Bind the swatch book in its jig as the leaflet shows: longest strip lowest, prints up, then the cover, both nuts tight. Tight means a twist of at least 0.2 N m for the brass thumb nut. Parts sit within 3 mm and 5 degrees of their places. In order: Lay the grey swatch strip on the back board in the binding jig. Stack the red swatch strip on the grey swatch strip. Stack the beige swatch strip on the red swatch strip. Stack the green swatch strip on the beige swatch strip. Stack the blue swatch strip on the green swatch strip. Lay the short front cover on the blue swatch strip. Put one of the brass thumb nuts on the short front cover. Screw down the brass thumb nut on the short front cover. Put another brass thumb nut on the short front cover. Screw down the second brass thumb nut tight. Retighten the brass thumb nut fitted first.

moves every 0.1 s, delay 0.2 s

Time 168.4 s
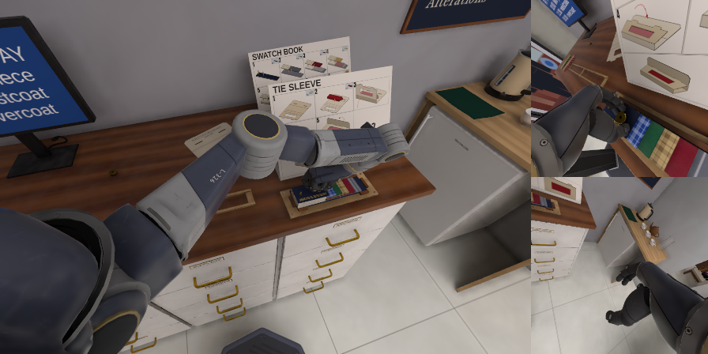C550 R623589242500600500551500586063t515508624i524585625m506586625r490540566l479539560e588539287 L538633355500600500598500478022t516472624i524435626m507434626r490460566l478461559e494565324 E521550

Lt501488496i499505498m499508497r500500497
L499500499500502500500t501487496i499506498r500500497l501500497
L499499499500513500500t501486496i499507498m500508497r500500497e493492504
L498499499500527499500t501486496i499508498m500509497r500500497l501500498
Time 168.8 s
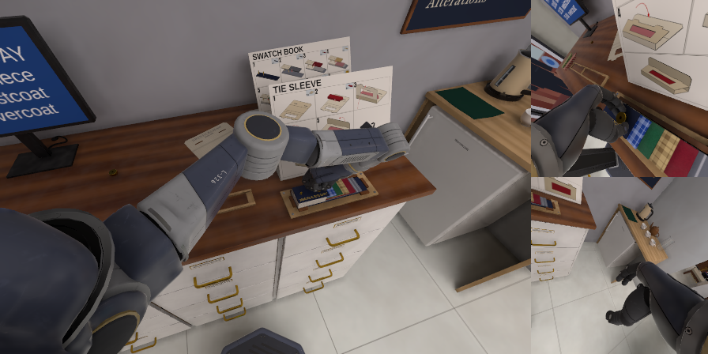C550 R624589242500600500551500586063t515508624i524585625m506586625r490540566l479539560e588539287 L538633355500600499597500478018t516469623i524436625m506435625r490460564l479461558e494565323 E521550

L498499499500541499500t500485495i499509498m500509497r500500497l500500498
Re498501500 L498499499500550500500r500500497l500500498e467483517
L498499499500554500500t500483495m500509497l500500498
L498499499500554500500t500482494r500499497l500499498e459480514
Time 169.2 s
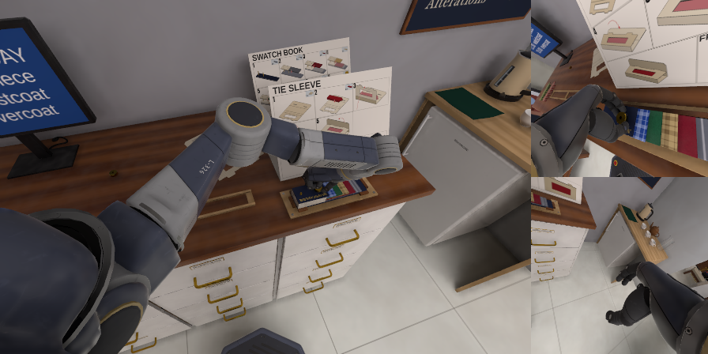C550 R623589242500600500551500586063t515508624i524585625m506586625r490540566l479539560e588539287 L538634355500600499576500435017t516469624i524437625m506436625r490460560l479461555e486561328 E521550

L498500499500554499500t500481493i498509497m500509496l500499498
L498500499500554499500t500483494i498508497m500509497e452484509
L498499499500555499500t500484495i498507498m500508497r500499499l500499499
L498500499500553500500t500485496m500507498l500499499e456488502
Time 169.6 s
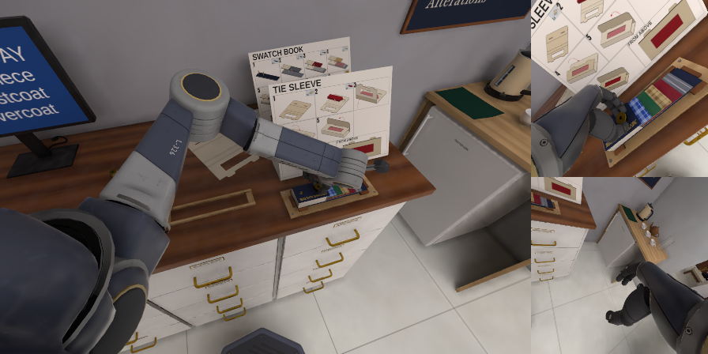C550 R624589242500600500551500586063t515508624i524585625m506586625r490540566l479539560e588539287 L538634355500600500504500400017t516469624i524437625m506436625r490459557l479460552e469553334 E521550

L498500499500545500500i499507498r499499499
L498499499499534499500t500489497i499505498m500505498r500499499
L499499499499519499500t500497499i500502499m500502499r500500501
Lt500501500i500499500m500500499r500501501
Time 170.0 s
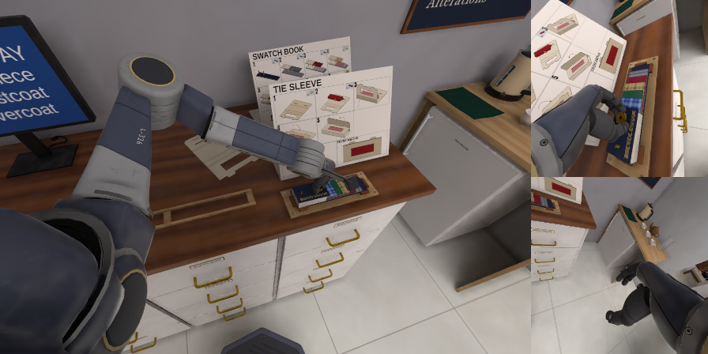C550 R624588242500600500551500586063t515508624i524585625m506586625r490540566l479539560e589539287 L538633354499600500436500423018t516469624i524437625m506436625r490458556l478459551e451547335 E521550

Lt499502500i500498500m500498500
Lt499503500i500497500m500497500
hold
hold
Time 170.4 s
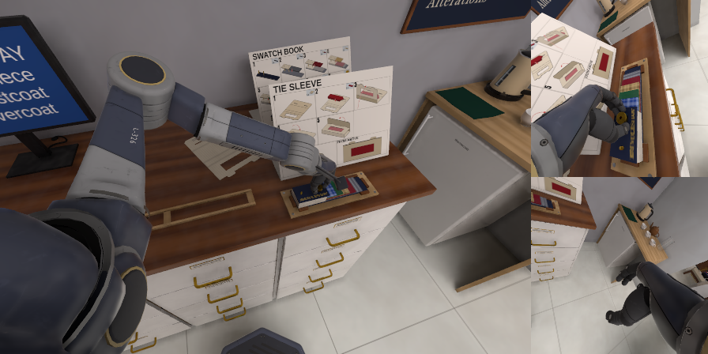C550 R624588242500600500551500586063t515508624i524585625m506586625r490540566l479539560e588539287 L538633354500600500428500430022t516471624i524435625m506434625r490459557l478459551e448546335 E521550

Lr500500502l500500502
Lt499501500r500501506l500501503
Li500499500l501502506
Lt499501500r500500503
Lr500500502l500500503
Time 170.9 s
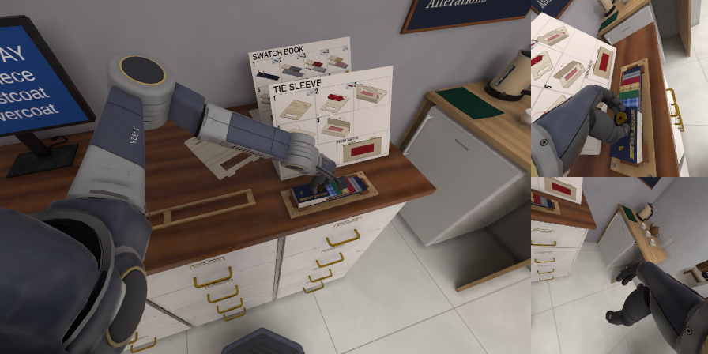C550 R624588242500600500551500586063t515508624i524585625m506586625r490540566l479539560e588539287 L538633354500600499429500430026t516473624i524433625m506432625r490460561l478459554e448547335 E521550

Lr500500502l500500502
Lr500500502l500500502
L499496499r500500502e501496500
L498491499e501492499
L498485499e499488498
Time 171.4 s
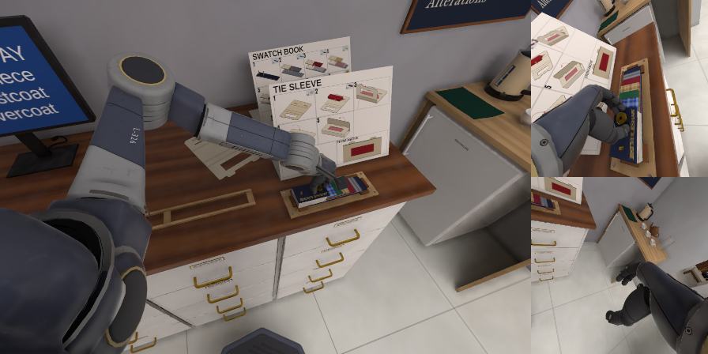C550 R624588242500600500551500586063t515508624i524585625m506586625r490540566l479539560e588539287 L538633354500600499429499430027t515474624i524432625m506432625r490460565l478461559e448547335 E521550

L496481500500499500500t500505500i500495500m500495500
L489484501500496500500t500508500i500493500m500493500
L481491501500493500500
L470496504500489500500e481494496
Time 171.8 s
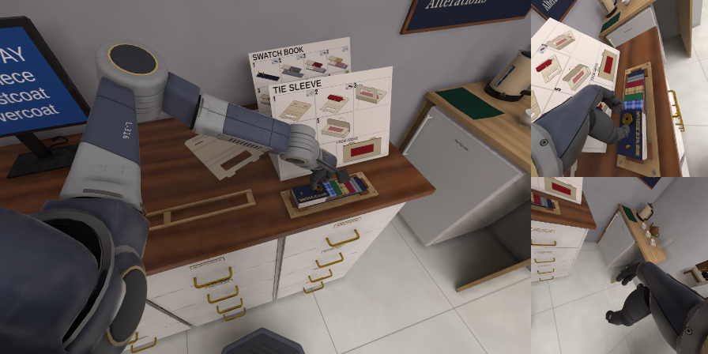C550 R624589242500600500551500586063t515508624i524585625m506586625r490540566l479539560e588539287 L537627355500600500430500429032t515476624i524429625m506429625r490460566l478461559e447542334 E521550

L460499505500485500500m500499500e476494494
L450500506500481500500e470495492
L442499507500478500500e465494489
L438499508500476500500e462501487
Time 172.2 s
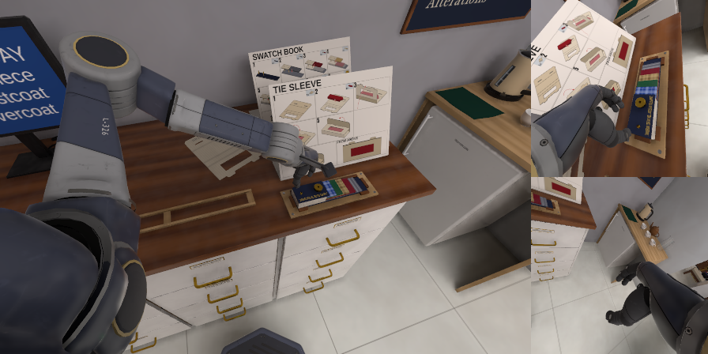C550 R624589242500600500551500586063t515508624i524585625m506586625r490540566l479539560e588539287 L522625357500600500444500417042t515482624i524425625m506425625r490460566l478461559e438539332 E521550

L436500508500475500500e457510484
L436500508500475500500e454519481
L436500508500476501500e457516478
L436500509500476501500e465505477
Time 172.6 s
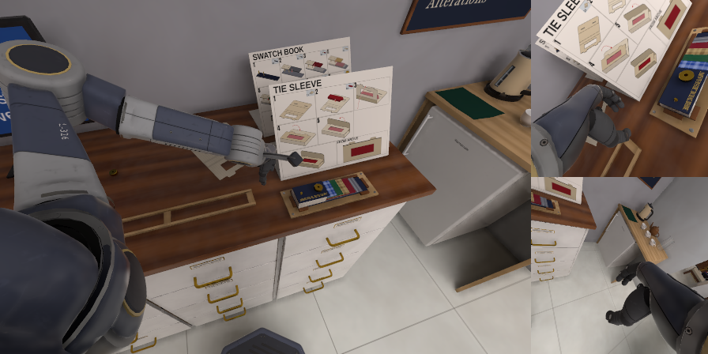C550 R624589242500600500551500586063t515508624i524585625m506586625r490540566l479539560e589539287 L495625361501600500478500402042t515482624i524425625m506425625r490460566l478461559e421539326 E521550

L436500509500475501500e472497477
L436500508500475501500e476495477
L437500507500475500500e477496476
L437499508500475500500e481497478
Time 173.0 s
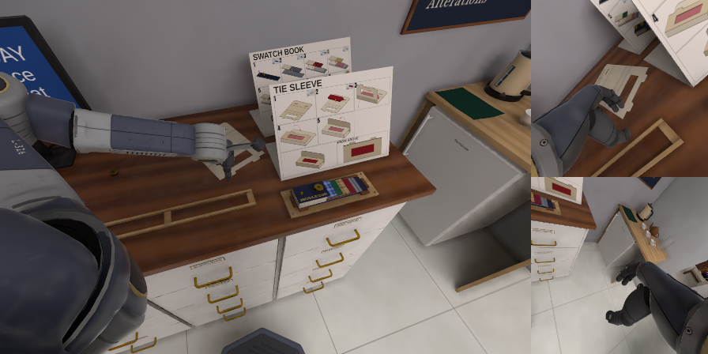C550 R624588242500600500551500586063t515508624i524585625m506586625r490540566l479539560e589539287 L467625365500600500516500401042t515482624i524425625m506425625r490460566l478461559e404542315 E521550

L436499509500475501500e484498480
L436500509500475501500e488499483
L436500508500475501500e489500484
L436499508500475500500e490500485
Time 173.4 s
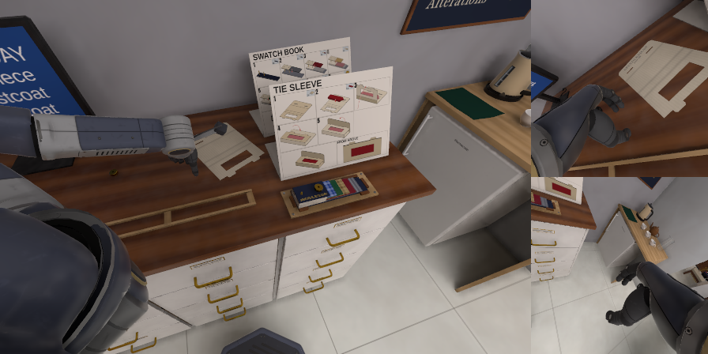C550 R624589243500600500551500586063t515508624i524585625m506586625r490540566l479539560e589539287 L439625369500600500552500414042t515482624i524425625m506425625r490460566l478461559e395541305 E521550

L437499508500476500500e492503489
L437499508500476501500e495505494
L437499508500475501500e497506497
L437499508500475500500e499508501
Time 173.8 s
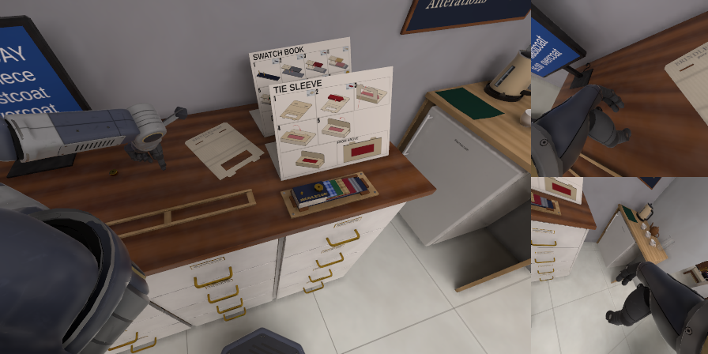C550 R624589243500600500551500586063t515508624i524585625m506586625r490540566l479539560e589539287 L411626373501600500579499439042t515482624i524425625m506425625r490460566l478461559e390542298 E521550

L439500508500476500500e501509505
L445502507500478501500e503511508
L453506505500481501500e504516511
L463512504500485501500e505517511
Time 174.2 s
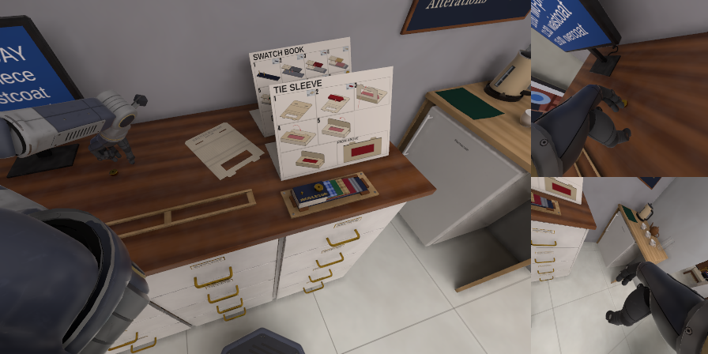C550 R624588243500600500551500586063t515508624i524585625m506586625r490540566l479539560e589539287 L384626376501600499596499472042t515482624i524425625m506425625r490460566l478461559e390545297 E521550

L473517503501489501500e506516512
L484515501501494501500e504514508
L492509500500497501500e503509504
L497503499
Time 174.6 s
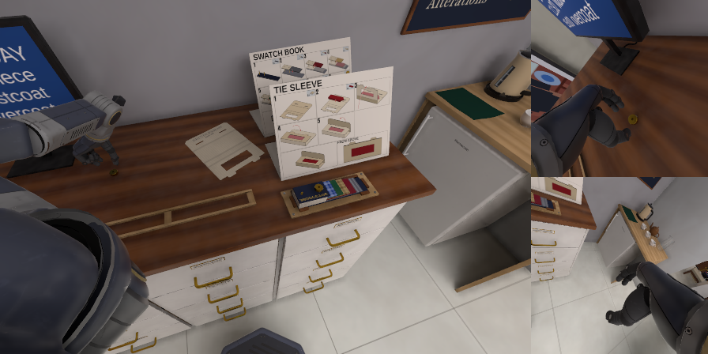C550 R624589243500600500551500586063t515508624i524585625m506586625r490540566l479539560e589539287 L369632378501600500600499493042t515482624i524425625m506425625r490460566l478461559e391552302 E521550

hold
hold
hold
hold
hold
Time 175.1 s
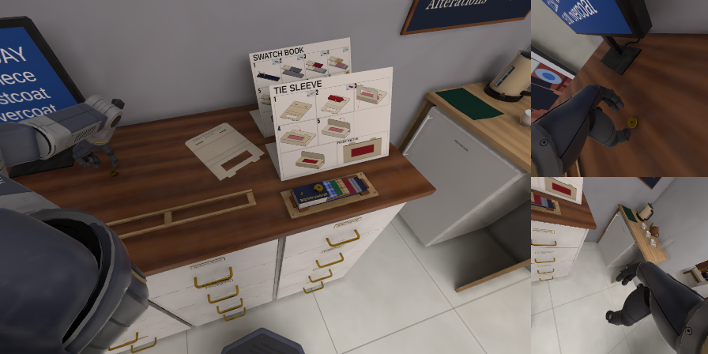C550 R624589243500600500551500586063t515508624i524585625m506586625r490540566l479539560e589539287 L367634378500600499600500495042t515482624i524425625m506425625r490460566l478461559e392554303 E521550

L502499499
hold
hold
L501499498
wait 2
L501501498t500495500i500504500m500505500
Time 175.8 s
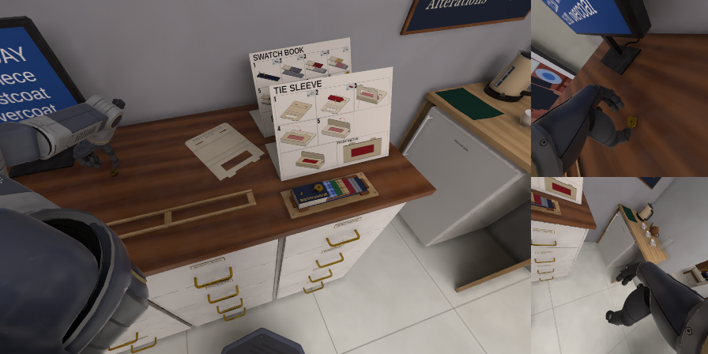C550 R624589243500600500551500586063t515508624i524585625m506586625r490540566l479539560e589539287 L368634378500600499600500494042t515482624i524425625m506425625r490460566l478461559e392554303 E521550

L502504499501500500500
L502510499i500504500
L501515499t500497500i500501500
L501517499t500499500i500501500
